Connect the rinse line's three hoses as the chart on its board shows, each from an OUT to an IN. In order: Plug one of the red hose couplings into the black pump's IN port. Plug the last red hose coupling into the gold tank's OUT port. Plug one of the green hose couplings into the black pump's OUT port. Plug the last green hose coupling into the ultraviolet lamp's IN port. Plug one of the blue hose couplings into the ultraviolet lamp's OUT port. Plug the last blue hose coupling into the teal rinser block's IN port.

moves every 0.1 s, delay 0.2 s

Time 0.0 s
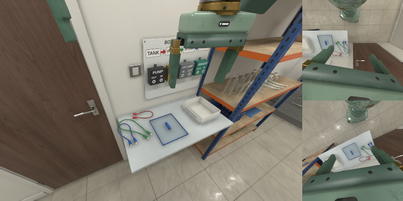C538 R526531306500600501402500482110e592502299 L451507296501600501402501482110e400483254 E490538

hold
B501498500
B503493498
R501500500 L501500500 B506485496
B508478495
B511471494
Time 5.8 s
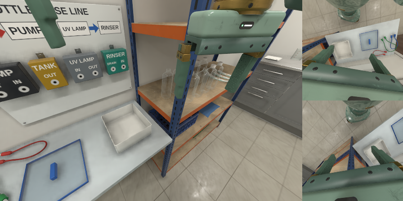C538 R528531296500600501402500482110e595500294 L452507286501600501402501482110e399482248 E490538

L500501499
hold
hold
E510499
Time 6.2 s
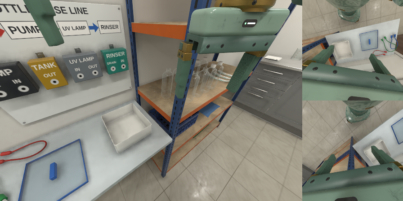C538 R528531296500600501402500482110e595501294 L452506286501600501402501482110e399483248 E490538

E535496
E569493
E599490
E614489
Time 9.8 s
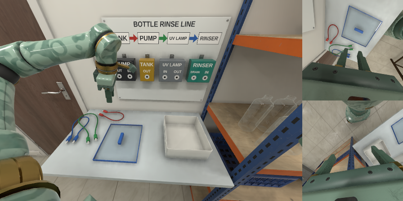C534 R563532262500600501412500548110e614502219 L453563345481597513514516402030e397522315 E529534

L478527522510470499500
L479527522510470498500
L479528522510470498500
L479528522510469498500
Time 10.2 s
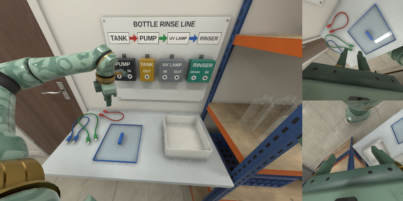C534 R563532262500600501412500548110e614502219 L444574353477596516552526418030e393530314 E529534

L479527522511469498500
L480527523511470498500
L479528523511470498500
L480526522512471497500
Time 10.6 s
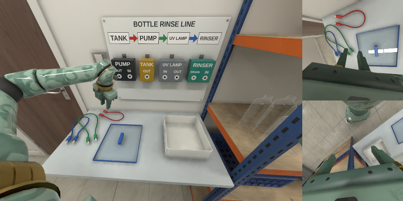C534 R563532262500600501412500548110e614502219 L434588364471594518586534461030e391536313 E529534

L480526522513470497500
L480527523513471498500
L481527524513471497500
L482526523513472497500
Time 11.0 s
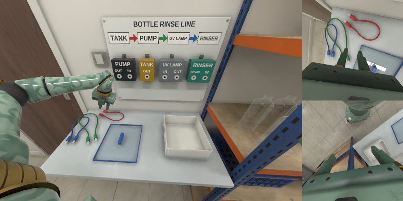C534 R563532262500600501412500548110e614502219 L424600374465592520594533509030e391540314 E529534

L482526523513472497500
L483526523514472497500e511507509
L484525524515472497500
L486523524515473496500
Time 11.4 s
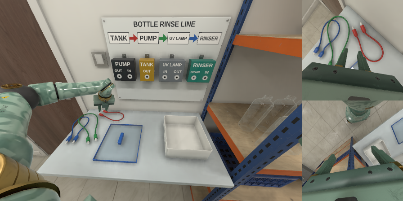C534 R563532262500600501412500548110e614502219 L417610383461590521584526548030e394545317 E529534

L488522523515475496500
L491517519512480497500
L495511514509485497500
L499505508505492498500
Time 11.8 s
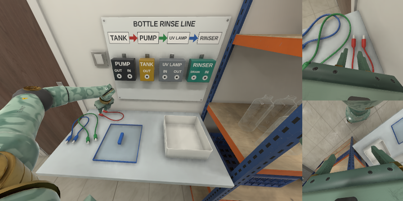C534 R563532262500600501412500548110e614502219 L409622394455587523554506584030e400549321 E529534

hold
hold
hold
hold
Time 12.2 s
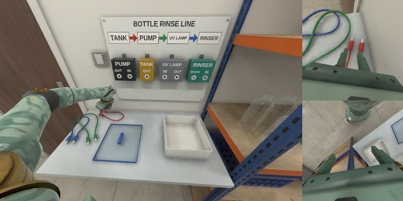C534 R563532262500600501412500548110e614502219 L408624397455586523545500589030e404551323 E529534

hold
hold
hold
L494505500500499500497
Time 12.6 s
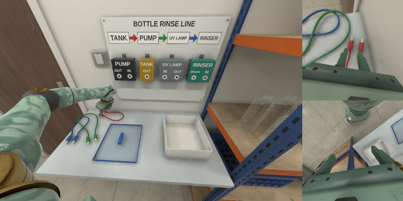C534 R563532262500600500412500548110e614502219 L408624397455586523546500589030e404551323 E529534

L489512500500498500497
L487516501
L487518502
L489517503
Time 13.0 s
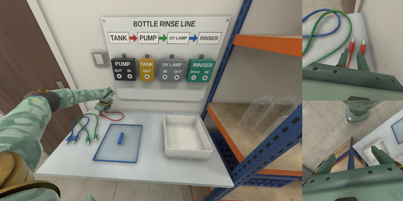C534 R563532262500600500412500548110e614502219 L405627397454586523544500590027e404553323 E529534

L492513503
L495507502
L498502500
hold
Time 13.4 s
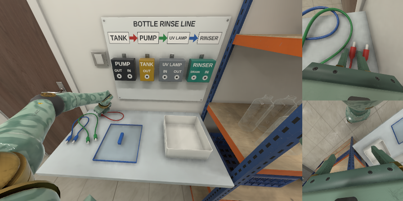C534 R563532262500600500412500548110e614502219 L400634399454586522544500590027e406556324 E529534

L500500499500499500500
L500500500
L500499500500500500473
L500499500
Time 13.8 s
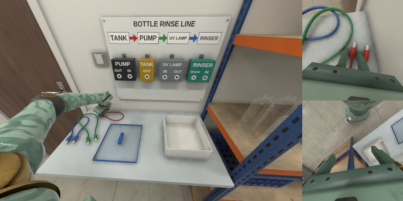C534 R563532262500600501412500548110e614502219 L400635399454586522544500590027e406557324 E529534

hold
hold
hold
hold
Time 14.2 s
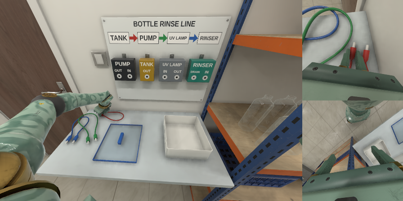C534 R563532262500600500412500548110e614502219 L400635399454586522544500590017e406557324 E529534

L499495499
L500488499
L503479497500502500500
L508470494499505499500
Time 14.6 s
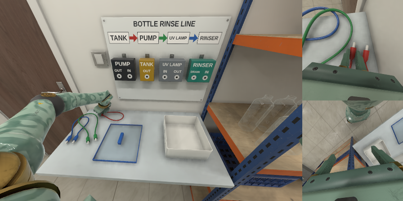C534 R563532262500600500412500548110e614502219 L400633399454586522544500590017e406557324 E529534

L515464490498510499500
L523462487498514499500
L528462486498516500500
L531462486498517501500
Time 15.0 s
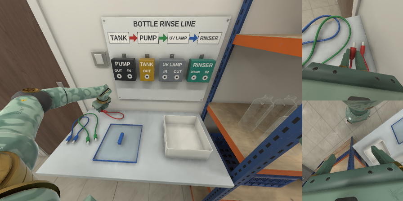C534 R563532262500600500412500548110e614502219 L404622396457587525551501586017e399550321 E529534

L534462487498517502500
L534463487498518502500
L535463487499518501500
L535463487499518501500
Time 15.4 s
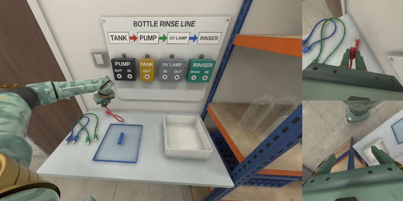C534 R563532262500600500412500548110e614502219 L417606391463587533571503571017e394545317 E529534

L537463488499518500500e501485501
L538463488499518499500e504485502
L538463489499518498500
L538464490499518497500
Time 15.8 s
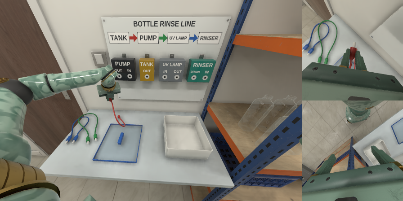C534 R563532262500600500412500548110e614502219 L435588385474587542589505546017e393540316 E529534

L538464492500518496500
L538464494500517495500
L538464498501518496500
L534466502502518497500
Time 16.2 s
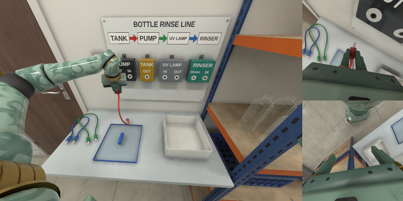C534 R563533262500600500412500548110e614502219 L452572381490588546598500521017e396535318 E529534

L527473505503515497500
L518482507503510498500
L508491505
hold
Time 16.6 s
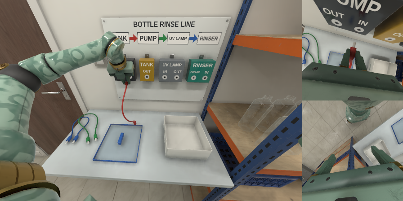C534 R563533262500600500412500548110e614502219 L465559382505587550600496497017e401531321 E529534

L500499500500501500500
L500500499
hold
hold
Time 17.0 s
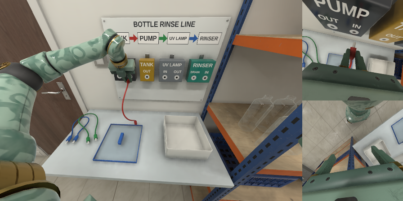C534 R563532262500600500412500548110e614502219 L466558383507586550600496494017e402530321 E529534

hold
L497498507
L496498514
L497498516
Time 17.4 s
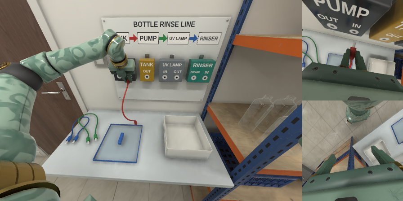C534 R563532262500600500412500548110e614502219 L466558384507586550600496494017e402530321 E529534

L498498515501499500500
L499498513
L500499511
L501500511
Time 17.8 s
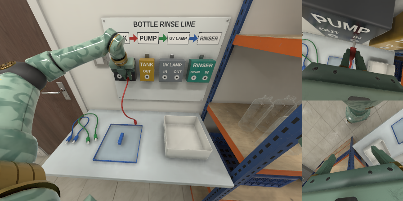C534 R563533262500600500412500548110e614502219 L465558390506586550600496495017e404530323 E529534

L501501512
L501501515502501500500
L501502516503501500500
L501502517504500499500
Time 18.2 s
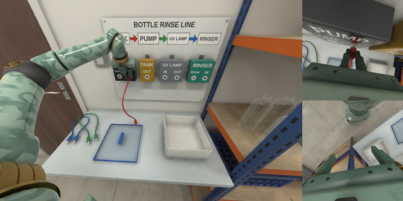C534 R563532262500600501412500548110e614502219 L465558395506587550600496495017e407530325 E529534

L501502516
hold
L501502512
L500501506503501500500
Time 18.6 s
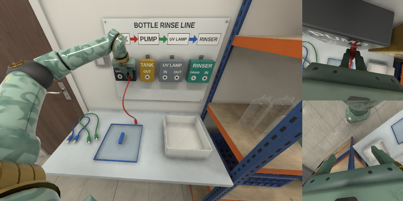C534 R563532262500600501412500548110e614502220 L465558397506587549600496495017e409530326 E529534

L500500499502501500500
L500500497501501500500
L501500497
L501500497
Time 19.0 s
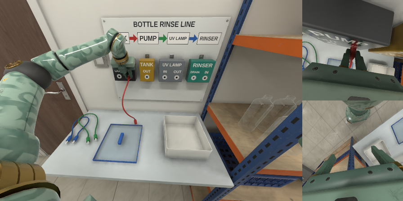C534 R563533262500600500412500548110e614502219 L465557395506586550600496495017e407530324 E529534

hold
hold
L501500497500500500513
hold
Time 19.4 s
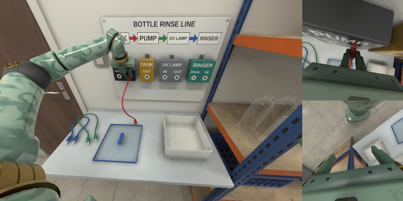C534 R563532262500600500412500548110e614502219 L465558395506586551600496495017e407530324 E529534

L500499498
hold
R500500500 L499498497
L499495493
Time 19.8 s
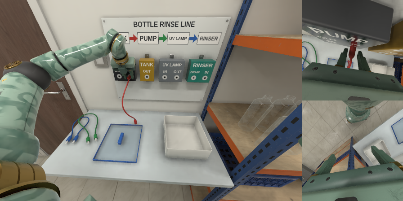C534 R563532262500600501412500548110e614502219 L465558394506586551600496495030e407530324 E529534

L499490486499501501500
L499484478499503504500
L502484472498506509500
L507490469495509515500
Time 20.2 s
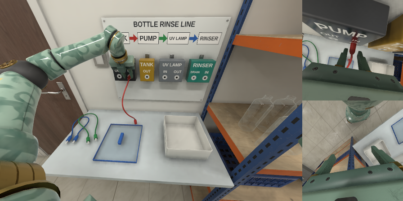C534 R563533262500600500412500548110e614502219 L465555390506586550600497493030e406529323 E529534

L514502472493513520500
L521516478491515522500
L524528484490516522500e535485511
L523536490489516521500
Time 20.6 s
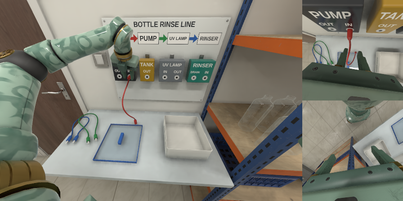C534 R563533262500600500412500548110e614502219 L469553378492590544595519477030e409522323 E529534

L520539494488516521500
L518541497487516520500
L518543499485516519500
L516544500484515518500
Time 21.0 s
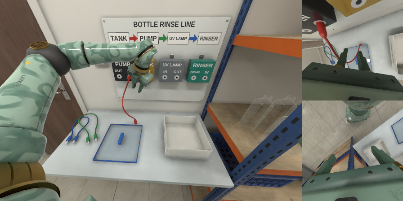C534 R563533262500600500412500548110e614502219 L479569374472590532576541451030e425519329 E529534

L513544500482515518500
L510544500481515517500
L507545501480515515500
L503545501479514514500
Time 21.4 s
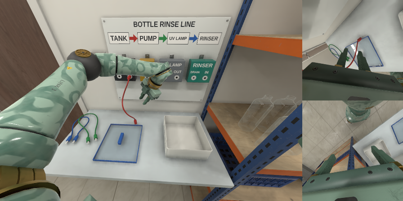C534 R563533262500600500412500548110e614502219 L485588375452586517550543424030e446524333 E529534

L497544501478513514500
L492540501478512513500
L489534501479511510500e529545490
L485529500481509508500e522544489
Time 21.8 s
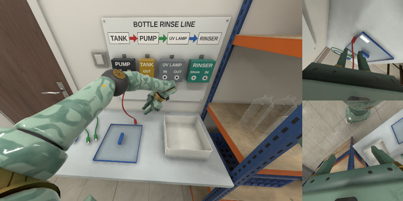C534 R563533262500600500412500548110e614502219 L485608375436577501525522406030e467538332 E529534

L485521500486506506500e515535490
L491510501493504503500e508520494
L496504500497502501500
L498501499499501501500
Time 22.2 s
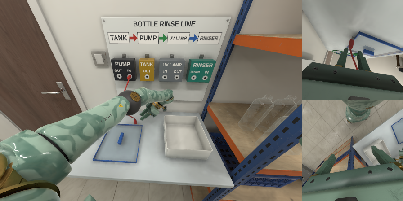C534 R563532262500600500412500548110e614502219 L480619375427568491513500401030e477555327 E529534

hold
hold
hold
L499499500
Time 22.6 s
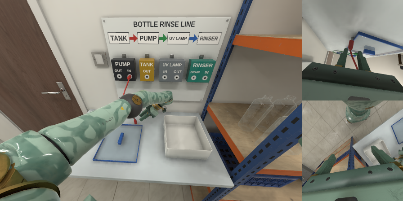C534 R563533262500600501412500548110e614502219 L479620375426567490511498401030e478558326 E529534

hold
hold
hold
L495506502
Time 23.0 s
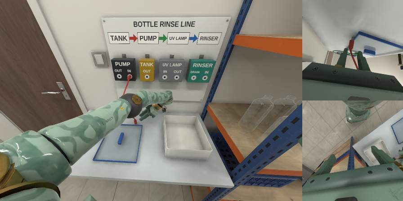C534 R563533262500600500412500548110e614502219 L479620375426567491511498401030e478558326 E529534

L490512503501499500500
L486516503
L483517502501500501500
L485514500
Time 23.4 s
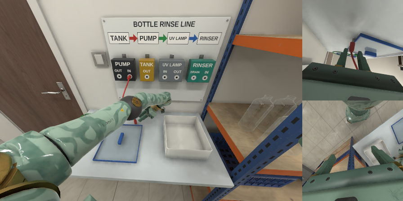C534 R563533262500600500412500548110e614502219 L476623376426567490512499401030e478560326 E529534

L489510498
L494506499
hold
hold
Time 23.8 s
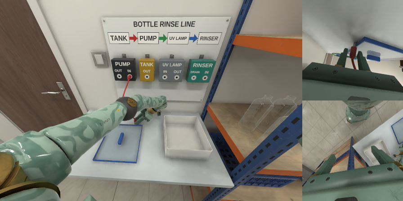C534 R563532262500600500412500548110e614502219 L471629376426566491512500401030e473562328 E529534

L500499499
L499499499500500500470
hold
hold
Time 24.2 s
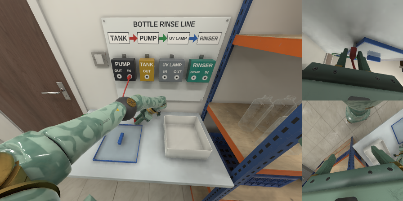C534 R563533262500600500412500548110e614502219 L470629376426566491512500401030e473563328 E529534

L500500500
hold
hold
L500494500
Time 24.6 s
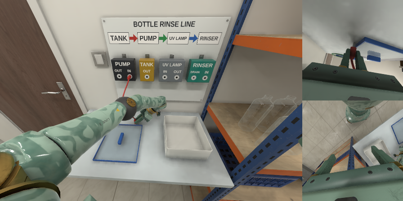C534 R563533262500600500412500548110e614502219 L470629376426566491512500401017e473563328 E529534

L500488500501500499500
L501480500504498498500
L504473500508497498500
L508470501514494496500
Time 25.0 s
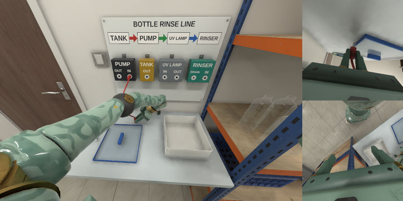C534 R563533262500600500412500548110e614502219 L470627376426567491512500401017e471559329 E529534

L511469500520492493500
L512468499524490490500
L513467498525488488500
L514465497525487487500e469479502
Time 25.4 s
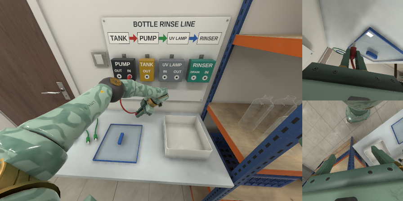C534 R563533262500600500412500548110e614502219 L474613377433574503522524405017e461545333 E529534

L514465496524486486500
L514466495523486486500
L514465494523486485500e481478497
L514463494522487485500
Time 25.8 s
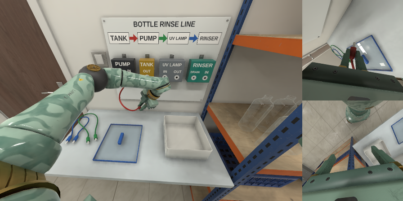C534 R563533262500600500412500548110e614502219 L481598376447582521547549426017e448535335 E529534

L513462494520488484500e485479496
L513459496520487483500e486479494
L511456498520487481500e487478493
L509456504519487479500e483480492
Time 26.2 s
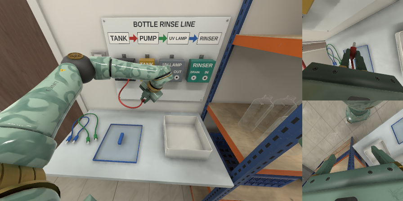C534 R563533262500600500412500548110e614502219 L487582373461583539571554455017e440526333 E529534

L506457511518488478500
L502466518515489479500
L498475521512491482500e482498496
L497487516507495489500e489498497
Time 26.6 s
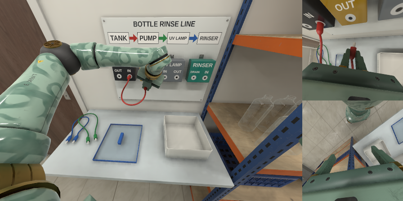C534 R563532262500600501412500548110e614502219 L490563376478579557592536484017e433518330 E529534

L498494508504498494500
hold
L500499500
hold
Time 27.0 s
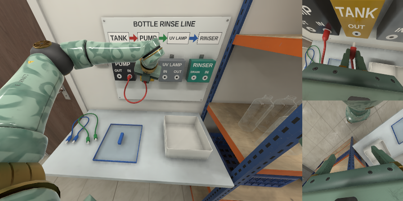C534 R563532262500600500412500548110e614502219 L489557382486576563597523494017e428518329 E529534

L500500500
hold
hold
hold
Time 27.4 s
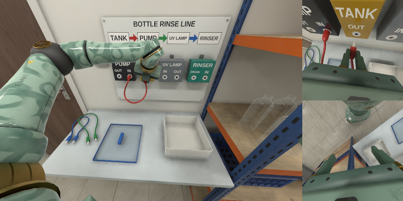C534 R563532262500600500412500548110e614502219 L490558382486576563597523494017e428518329 E529534

L500499507500499500500
L501499514
L502500516500499500500
L502500515
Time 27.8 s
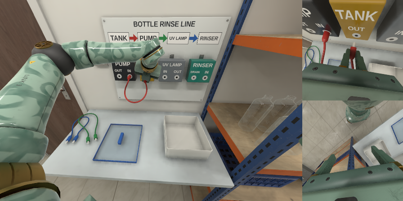C534 R563532262500600501412500548110e614502219 L490557385485576563597523495017e428518329 E529534

L501499513500500500500
L501499511
L501499512
L500501513501500500500
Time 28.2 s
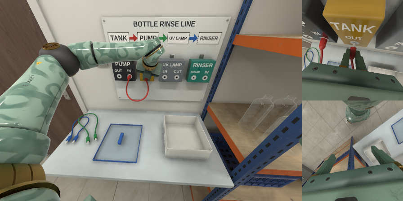C534 R563532262500600501412500548110e614502219 L490557391485577562597523495017e432519330 E529534

L500502516502501499500
L500502517503501499500
L500502518
L500502516
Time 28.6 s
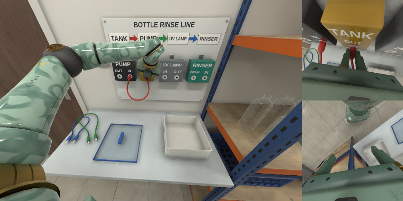C534 R563532262500600501412500548110e614502220 L491557394485577562597523495017e433520332 E529534

hold
L500502512
L499501505502501500500
L499501499
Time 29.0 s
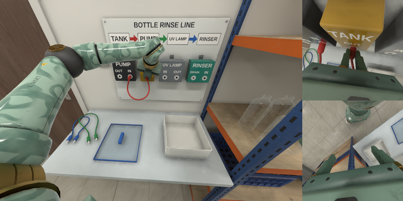C534 R563532262500600501412500548110e614502220 L491557395485577562597522495017e434521332 E529534

L499501498501500500500
L499500497
hold
hold
